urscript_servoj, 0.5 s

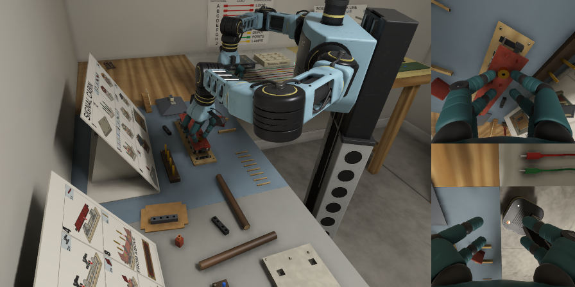R joints 79 58 -79 130 -93 95 44, 364 -177 100, 0 0 -100, -89 -46 0, 57, tips 19 -37 119, 19 36 119, -19 36 119, -19 -36 119. L joints 95 64 -103 126 -99 70 117, 424 186 70, 18 -14 -97, 60 80 0, 22, tips 18 19 131, 19 -19 131, -19 -19 131, -19 19 131. Torso joints 683. Base. Camera 282 959 588, 8 -81 -58, -99 -13 4
servoj([1.3811, 1.0180, -1.3742, 2.2706, -1.6287, 1.6611, 0.7621]) # right
rq_move(126) # right
set_thumb([0.019, -0.037, 0.119]) # right
set_index([0.019, 0.036, 0.119]) # right
set_middle([-0.019, 0.036, 0.119]) # right
set_ring([-0.019, -0.036, 0.119]) # right
servoj([1.6597, 1.1128, -1.7891, 2.1999, -1.7270, 1.2272, 2.0339]) # left
rq_move(204) # left
set_thumb([0.018, 0.019, 0.131]) # left
set_index([0.019, -0.019, 0.131]) # left
set_middle([-0.019, -0.019, 0.131]) # left
set_ring([-0.019, 0.019, 0.131]) # left
set_torso([0.683])
set_base([0.000, 0.000, 0.0000])

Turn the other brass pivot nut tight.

servoj([1.3857, 1.0179, -1.3701, 2.2711, -1.6221, 1.6655, 0.7628]) # right
set_thumb([0.019, -0.036, 0.119]) # right
set_index([0.019, 0.037, 0.119]) # right
set_middle([-0.019, 0.037, 0.119]) # right
set_ring([-0.019, -0.037, 0.119]) # right
servoj([1.6685, 1.0335, -1.7987, 2.2178, -1.8561, 1.3787, 2.9371]) # left
set_torso([0.681])
set_base([0.000, 0.000, 0.0001])
